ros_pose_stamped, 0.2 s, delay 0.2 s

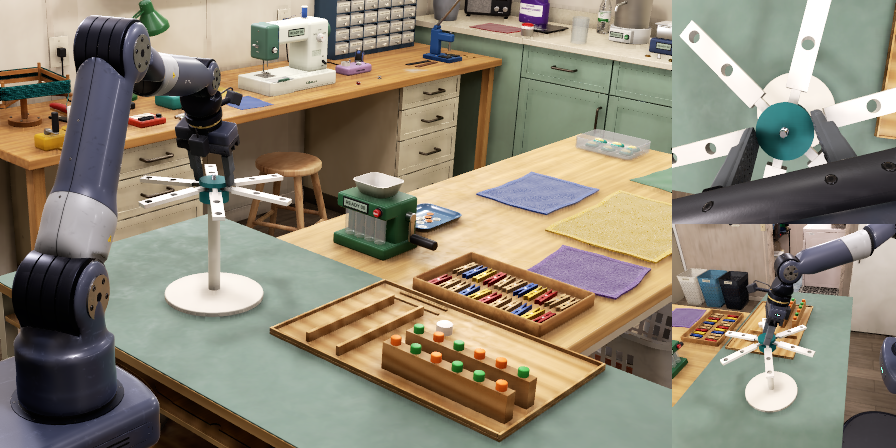R 581 255 257, 30 14 -94, 36 -93 -2, 57. Base. Camera -689 -1161 869, 71 61 -35, 66 -75 4
pose: {position: {x: 0.5809, y: 0.2548, z: 0.2568}, orientation: {x: -0.969, y: -0.179, z: -0.162, w: 0.042}}
gripper: {position: 0.0567}
base: {forward: 0.0000, left: 0.0000, turn_left: 0.000}

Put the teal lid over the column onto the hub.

pose: {position: {x: 0.5809, y: 0.2547, z: 0.2567}, orientation: {x: -0.970, y: -0.179, z: -0.162, w: 0.042}}
gripper: {position: 0.0670}
base: {forward: 0.0000, left: -0.0001, turn_left: 0.000}
